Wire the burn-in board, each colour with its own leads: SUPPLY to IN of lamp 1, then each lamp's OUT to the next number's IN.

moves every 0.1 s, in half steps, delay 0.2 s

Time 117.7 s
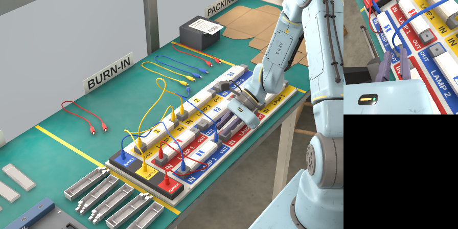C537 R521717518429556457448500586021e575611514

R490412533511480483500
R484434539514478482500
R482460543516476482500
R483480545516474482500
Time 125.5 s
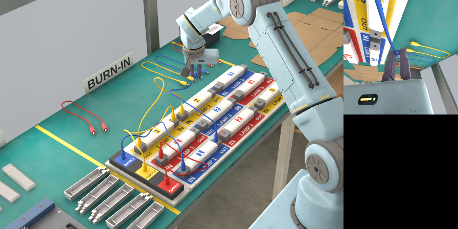C537 R506714581502599513401500511010e540622514

R527500487469520507500
R527506487471518508500
R530508486471518508500
R530506486471520508500
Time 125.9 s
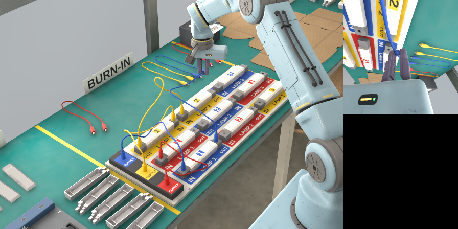C537 R512713579499600494403500524010e544623517

R527508487472520510500
R527506487473520513500
R527504487473518513500
R527506487473518513500
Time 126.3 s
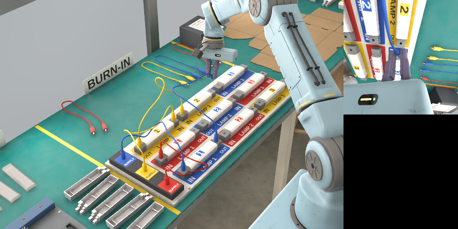C537 R518714576489596474408500538010e551628522

R524506488475518514500
R526504489474520516500
R526504489476520517500
R526504489476518517500
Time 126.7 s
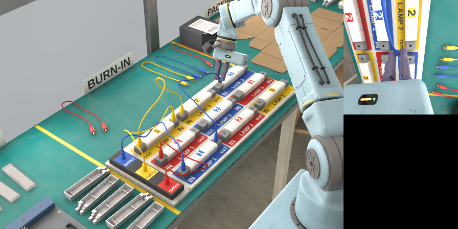C537 R524715573475587458414500551010e559632526

R526504489476518517500
R525504491476518519500
R528504490478520520500
R527504492478520520500
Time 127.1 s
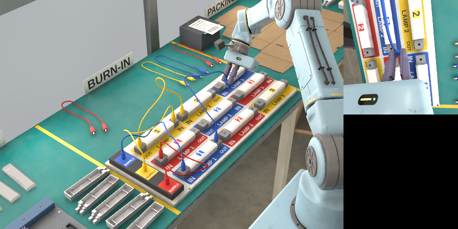C537 R530716570455572447424500564010e571637531

R523504491480518521500
R520508492484514518500
R516508495489512512500
R508504497494506508500
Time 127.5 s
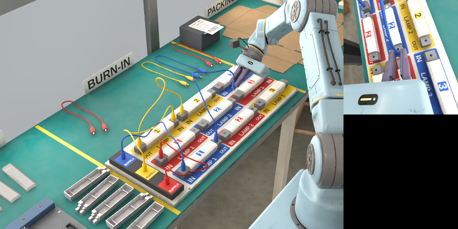C537 R535717568440557444432500574010e579641532

hold
R500500500500500500500
R500500500
hold
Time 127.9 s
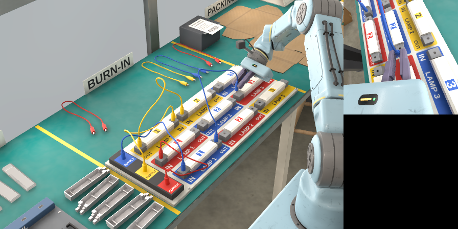C537 R537718568435552444435500576010e584643533

hold
R489504490498500499500
R481508481496500498500
R477510479497500496500
R486508484497500496500
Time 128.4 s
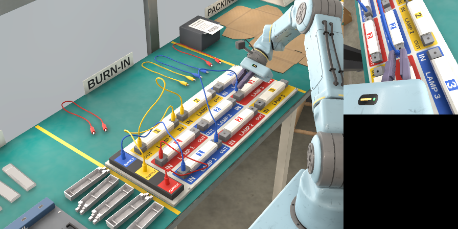C537 R536718567435552445435500576010e583643533

R489506490
R496508495
R499508497
R500508500
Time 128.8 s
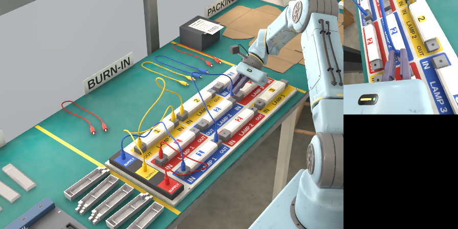C537 R532720563436552444435503576010e580642532

R500510500
R500514500
R503520499
R501524498
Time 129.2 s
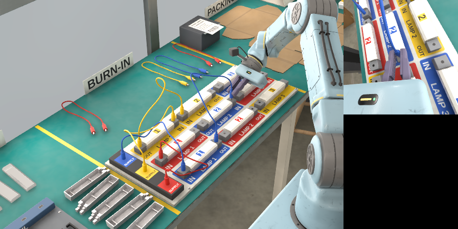C537 R532722563436552444435503576010e580643533

R501522498
R501520498
hold
hold
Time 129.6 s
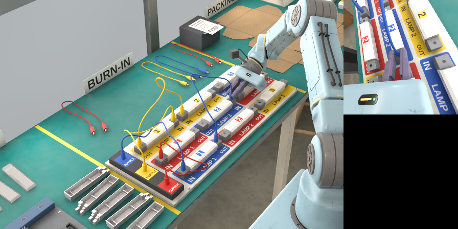C537 R532724563435551443435503576010e580645534

R501508498
R501502498501500498510
hold
R501500498501500498500
hold
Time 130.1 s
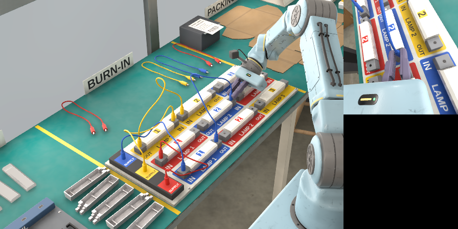C537 R532724563435551443436503576016e580645534

hold
hold
R514476516504498500500
R521448529506496501500
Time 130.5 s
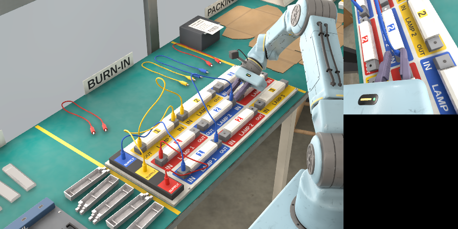C537 R532724563436552444436503576021e580644533

R508422520508492497500
R485408503508488493500
R468404492510486489500
R461414489514484487500e466440471
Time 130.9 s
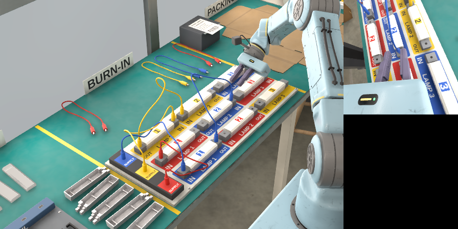C537 R534711567439556444432500573021e581639532

R449438485516478486500
R441466483517474484500
R437486483520472483500
R437494483522474484500
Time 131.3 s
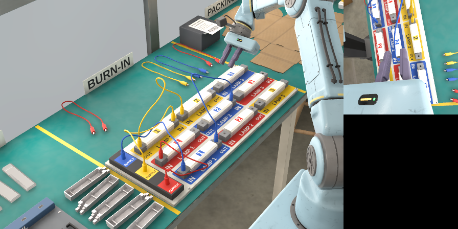C537 R523695564456569443421500561021e569625524

R440498482524474485500
R440498485525474486500
R439498484524474488500
R438498485523474490500
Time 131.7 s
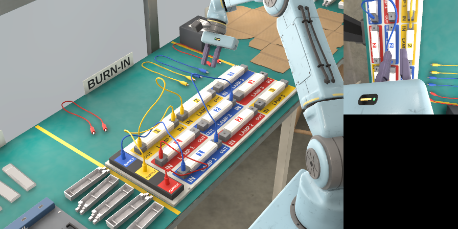C537 R511694561474581448411500546021e559622521

R438500485525474491500
R439500484526474493500
R436502484526474493500
R435502486526474493500
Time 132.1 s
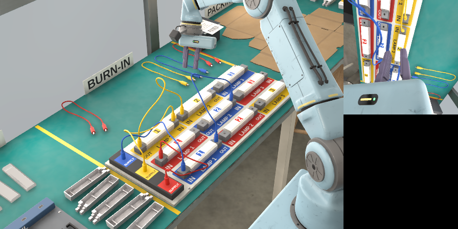C537 R497693557489591461404500527021e547620515

R435500486527474496500
R438498485528474499500
R437500487528474499500
R435502486525474500500
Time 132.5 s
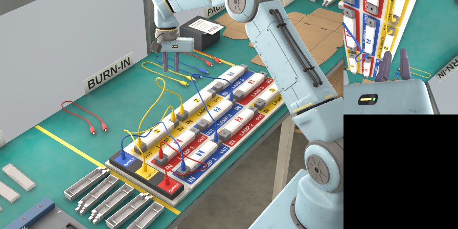C537 R481693553499598482400500504021e533617506

R435502486522474500500
R444500486519470503500
R465500493510440503500
R489500499504410502500e514506516
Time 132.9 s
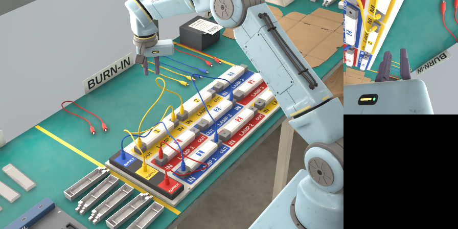C537 R467693550500600499402500482021e525617501

R501500503499398502500
R503498499499402502500
R500500500499436502500
R500500500500476500500
